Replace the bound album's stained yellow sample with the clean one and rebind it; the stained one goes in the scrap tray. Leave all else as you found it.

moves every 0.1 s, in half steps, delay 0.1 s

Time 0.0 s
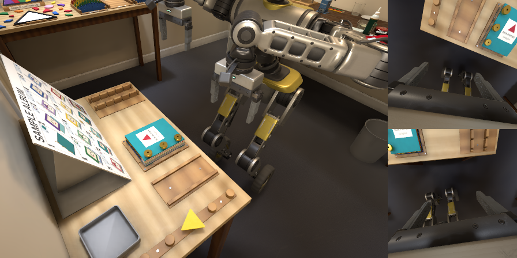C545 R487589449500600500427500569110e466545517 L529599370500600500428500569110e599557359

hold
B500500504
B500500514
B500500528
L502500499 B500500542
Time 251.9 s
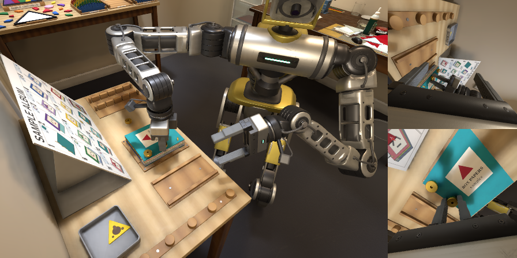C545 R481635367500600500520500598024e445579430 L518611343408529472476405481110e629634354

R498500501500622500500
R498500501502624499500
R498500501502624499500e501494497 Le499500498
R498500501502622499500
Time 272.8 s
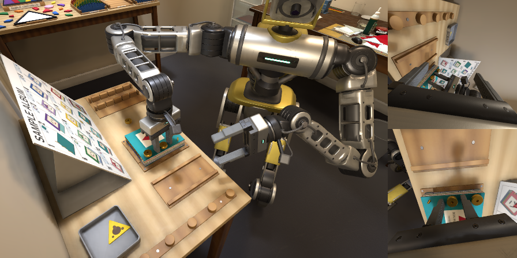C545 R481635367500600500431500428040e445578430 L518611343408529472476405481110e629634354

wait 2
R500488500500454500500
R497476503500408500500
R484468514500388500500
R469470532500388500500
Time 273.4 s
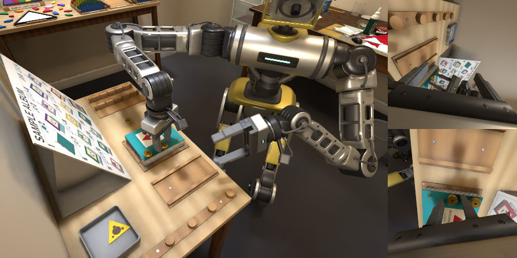C545 R480632368500600500467500406040e444578432 L518611343408529472476405481110e629634354

R455480548500388500500
R446494557500388500500
R441502561500388500500
R441504561500390500500
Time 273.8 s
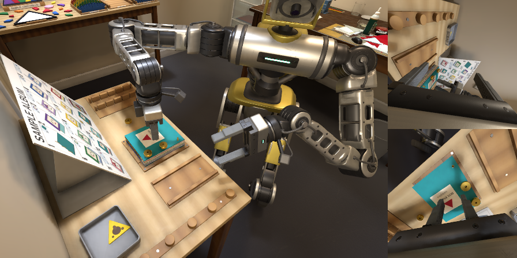C545 R470629378500600500547500412040e444579448 L518611343408529472476405481110e629634354

R442504559500392500500
R442506559500392500500
R444512558500392500500
R446518556500392500500e523512564 Le498500501
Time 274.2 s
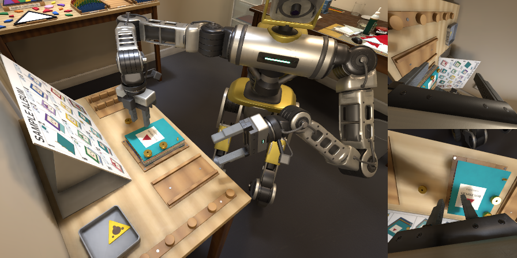C545 R458630391500600500596500472040e448580464 L518611343408529472476405481110e629634354

R449526552501390502500
R455530546500388500500
R465528538500388500500
R475520526498390501500
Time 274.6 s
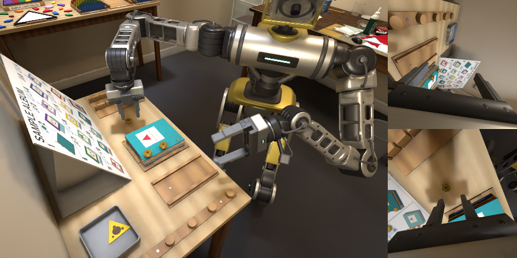C545 R447636403500600500581500558040e452582475 L518611343408529472476405481110e629634354

R486512514498420501500
R493504505500464500500
R500500500
hold
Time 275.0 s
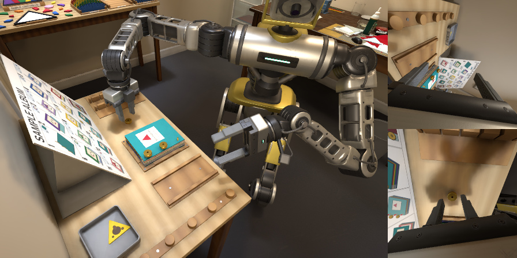C545 R445638404500600499556500583040e453581476 L518611343408529472476405481110e629634354

hold
R500510500
R500522500
R500526500
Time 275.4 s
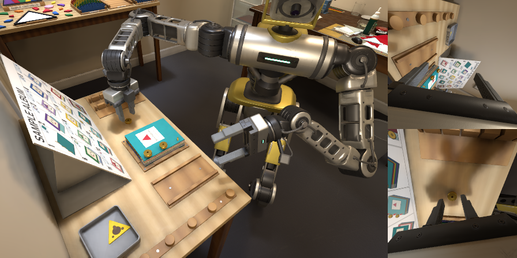C545 R445639404500600500556500583040e453581476 L518611343408529472476405481110e629634354

R499524498e501506496
R500520500
R499516498
R500510500
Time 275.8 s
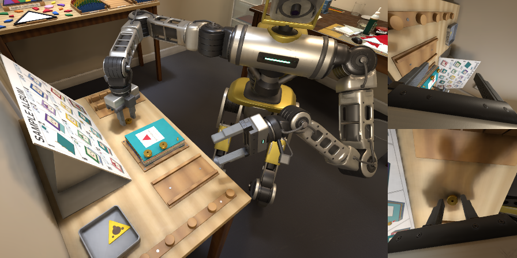C545 R445644404500600500556500583040e453582476 L518611343409529472475405481110e629634354

hold
hold
R500500500500500500460
hold
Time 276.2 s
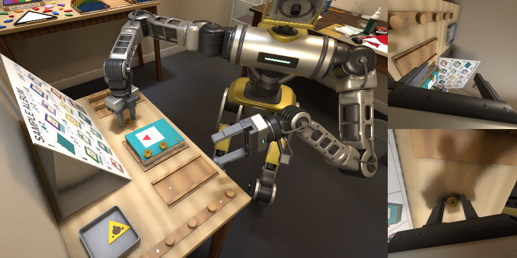C545 R445645404500600500556500583037e453582476 L518611343408529472476405481110e629634354

hold
hold
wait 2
R500486500
R500470500500492500500
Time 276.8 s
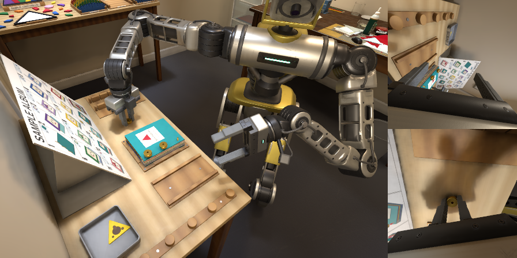C545 R445645404500600500556500583023e453582476 L518611343408529472476405481110e629634354

R502448499500456500500
R505432496500418500500
R524426485500400500500
R547434472500396500500
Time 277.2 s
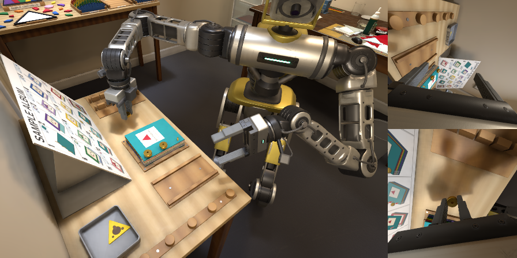C545 R446633404500600499519501598023e453581475 L518611343408529472476405481110e629634354

R570458458501394502500
R582482450500394500500
R587494446500396500500
R589494447500396500500
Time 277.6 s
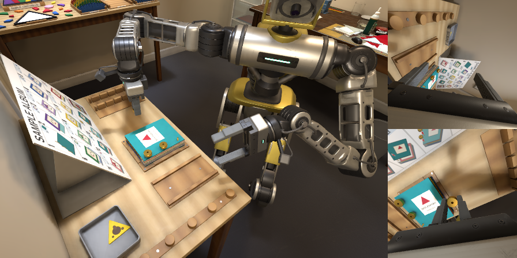C545 R461625394500600500444500583023e447580463 L518611343409529472475405481110e629634354

R589494447500396500500
R587496446499396498500e485484404 Le502500499
R584496449499396498500e493478403
R577494453500396500500
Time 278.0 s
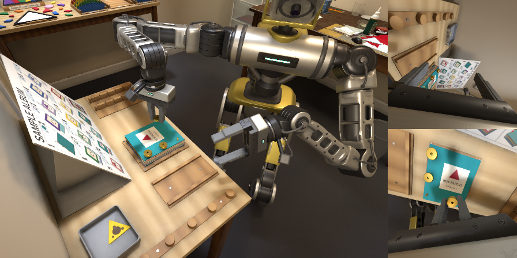C545 R482624382500600500401500511023e444577443 L518611343409529472476405481110e629634354

R561496463500396500500
R542496474499404498500
R521498488499438498500
hold
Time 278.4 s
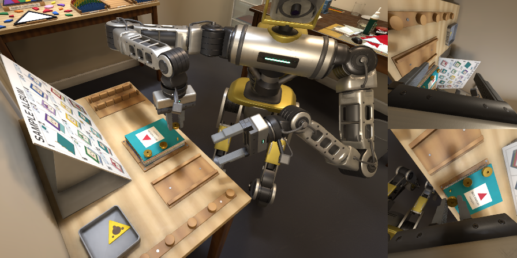C545 R492623376500600500413500451023e445576430 L518611343409529472476405481110e629634354

hold
hold
R498516501
R499530498
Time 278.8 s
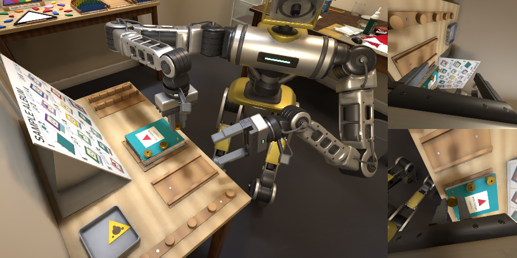C545 R492623376500600500415500448023e445576431 L518611343408529472476405481110e629634354

R499540498
R499540498
R497532499
R499520498
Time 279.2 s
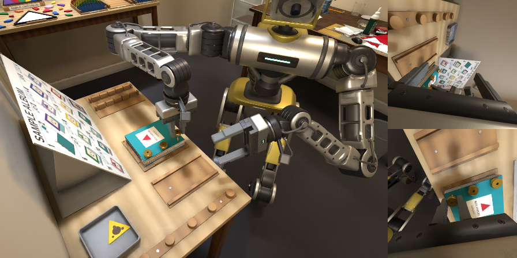C545 R492632376500600500415500448023e444579431 L518611343409529472475405481110e629634354

R500514500
R500514500
hold
R501514502
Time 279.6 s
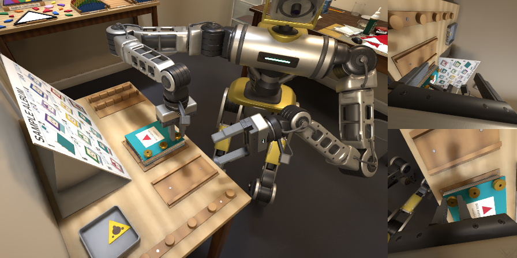C545 R491633376500600499415500448023e444579431 L518611343408529472476405481110e629634354

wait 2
R501510502
R500504500
hold
R499504496
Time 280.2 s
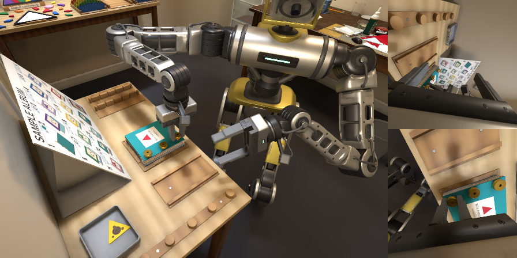C545 R491633376500600500415500448023e444579431 L518611343409529472475405481110e629634354

hold
R501504497
R504504499
R506504500
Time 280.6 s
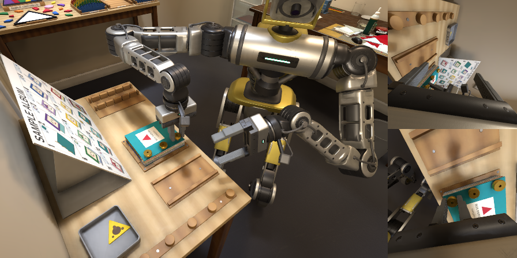C545 R491633375500600500415500448023e444579430 L518611343408529472476405481110e629634354

R505504502
R504504505
R502504506
R500504506
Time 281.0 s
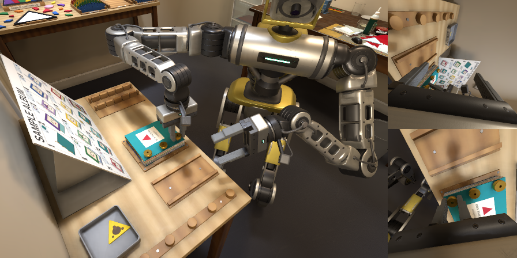C545 R492633375500600499415500448023e444579430 L518611343408529472476405481110e629634354

R498504507
R498502505
R496500501
R496500499
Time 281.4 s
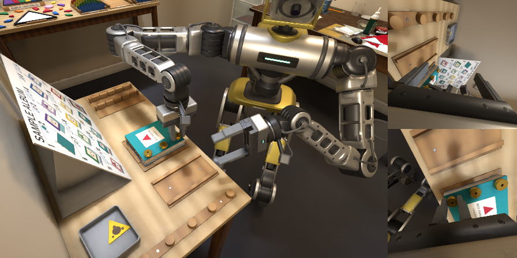C545 R492633376501600500415500448023e444580431 L518611343408529472476405481110e629634354

R495500498
R494500496
R494500496
R496500495
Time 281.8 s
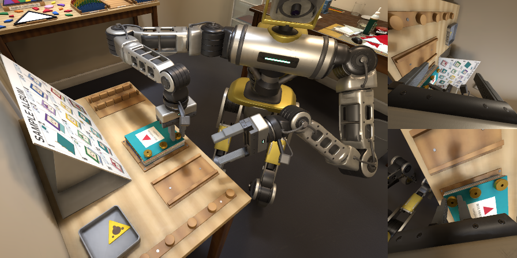C545 R492633376501600500415501448023e444580431 L518611343408529472476405481110e629634354

R498500494
R499500496
R499502498
R499504498
